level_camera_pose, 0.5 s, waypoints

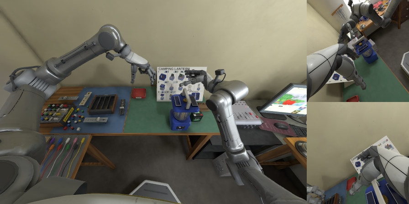R 170 310 481, -84 34 42, 44 0 90, 104, tips 9 -10 133, 25 112 135, 7 113 135, -11 113 131. L -60 316 455, 0 100 0, -100 0 -3, 90, tips 10 1 135, 26 -104 136, 6 -105 135, -11 -43 72. Base. Head 8 46. Camera 680, 0 72 69, 100 0 0
R543577370416534542544500590104t500500500i500500500m500500500r500500500 L485579364500600500400500497090t500500500i500500500m500500500r500500500 B500500500 E500500

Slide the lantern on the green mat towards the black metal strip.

R562588353412525542543500590104 L500581356500600500400500499059t502487498i500520499m500522500r500500501 E499501
